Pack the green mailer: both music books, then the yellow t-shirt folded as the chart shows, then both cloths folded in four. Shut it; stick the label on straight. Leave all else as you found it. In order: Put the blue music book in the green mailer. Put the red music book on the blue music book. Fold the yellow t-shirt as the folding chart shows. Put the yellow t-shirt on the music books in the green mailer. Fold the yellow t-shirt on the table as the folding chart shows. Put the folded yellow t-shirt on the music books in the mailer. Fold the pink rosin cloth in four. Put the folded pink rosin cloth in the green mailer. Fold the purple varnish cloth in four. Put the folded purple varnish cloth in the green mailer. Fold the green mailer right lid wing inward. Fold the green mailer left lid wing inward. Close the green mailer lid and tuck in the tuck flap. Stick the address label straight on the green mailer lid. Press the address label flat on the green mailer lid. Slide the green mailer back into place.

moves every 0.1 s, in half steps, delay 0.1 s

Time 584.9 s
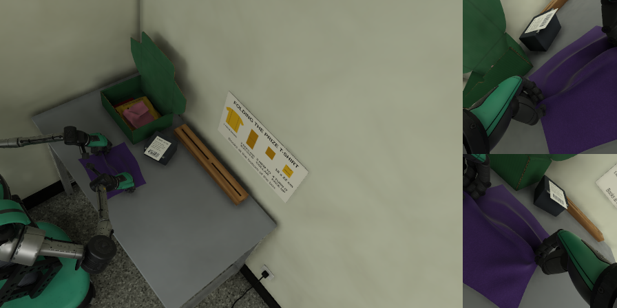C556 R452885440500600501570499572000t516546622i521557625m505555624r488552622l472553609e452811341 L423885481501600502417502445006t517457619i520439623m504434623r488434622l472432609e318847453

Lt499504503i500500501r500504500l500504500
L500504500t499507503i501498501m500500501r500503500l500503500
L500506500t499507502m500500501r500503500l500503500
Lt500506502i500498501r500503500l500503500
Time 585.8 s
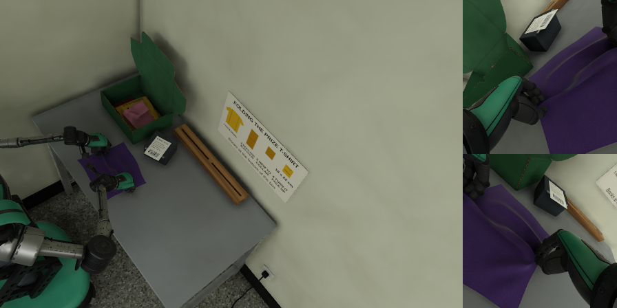C556 R452885440500600501570499572000t516546622i521557625m505555624r488552622l472553609e452811341 L423885481502600502417503445013t515465623i521439625m504436625r488438622l472436609e318847453

Lt501491497i500503499m500502499
Lt501490497i500504499m500503499
L500504500t502486495i500507498m500505499l500501500
Lt502484493i500509497m500505499
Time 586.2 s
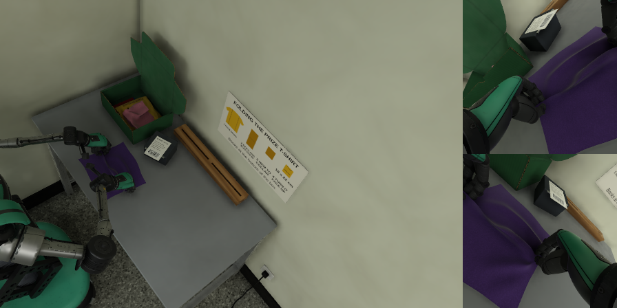C556 R452885440500600501570499572000t516546622i521557625m505555624r488552622l472553609e452811341 L423885481502600502417503445002t516457621i521441624m504439624r488440622l473438609e318847453

Lt502480490i499512495m500506498r500501500l500501500
L500506500t502480490i499513495m500505498r500502500l500502500
hold
L499504502i500514495m501504498r500502500
Lt502481490i500515495m501505499l500501500
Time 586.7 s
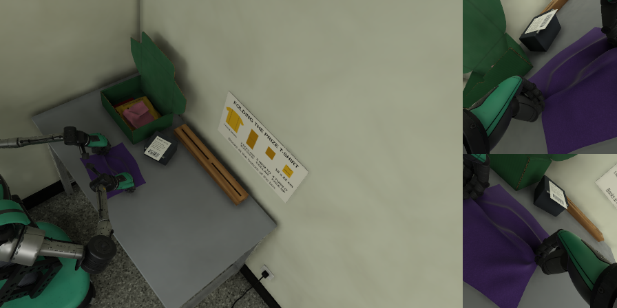C556 R452885440500600501570499572000t516546622i521557625m505555624r488552622l472553609e452811341 L423885481502600502417503445000t517453620i521441624m504442623r488443622l473441609e318847453

Ll500501500
Lr500501500
Lt502479489i499516494m500506498r500502500l500502500
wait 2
Lt502479489i499517494r500501500l500501500
Lm500506497
R502498501 L498502499l500501500
R502496501 L498498499t502479489i498518493r500501500
R503492503 L501492498t502479489l500501500
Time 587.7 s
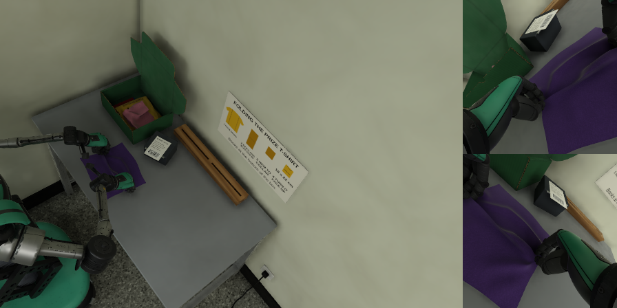C556 R452885440500600501570499572000t515546622i521557625m505555624r488552622l472553609e452811341 L423884481502600502417503445000t517452620i522441625m504445624r488446622l473444609e318847453

R502490504 L503484500
R502488504 L503478500t503479489m501506498
R502486504 L503476500
R505482504501500498500 L503474500501500498500r500501500
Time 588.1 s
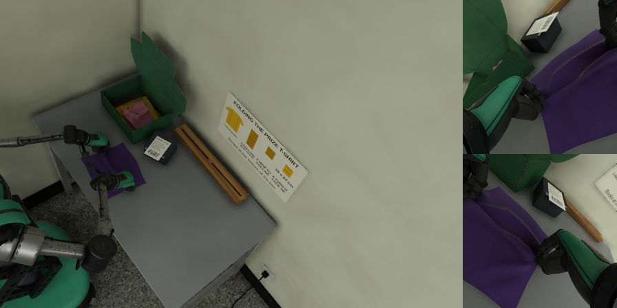C556 R452883441500600501570499572000t515546622i521557625m505555624r488552622l472553609e452810341 L423881481501600502417502445000t516452621i520440625m504445624r488446622l473445609e319847453

R507476504 L503472500t503478488i500520492l500501500
R510472506503502497500 L503470500503498497500
R509470508503502497500e507484504 L504470501m501507497
R508474506503502497500 L504476501501498496500r500501500
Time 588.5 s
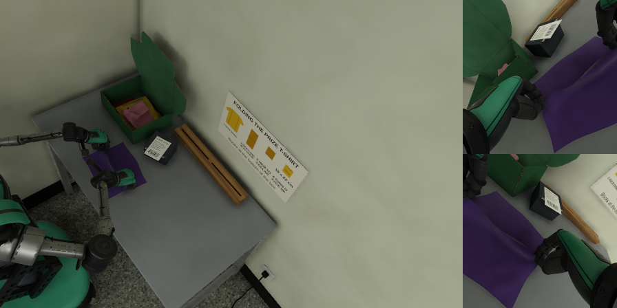C556 R454878442501600503570497571000t515546622i521557625m505555624r488552622l472553609e453808341 L424876481503600503417504444000t515452621i519440626m504444624r488447622l473445609e320847454

R506480505 L503480503
R505488504 L500488500
R502494501
hold
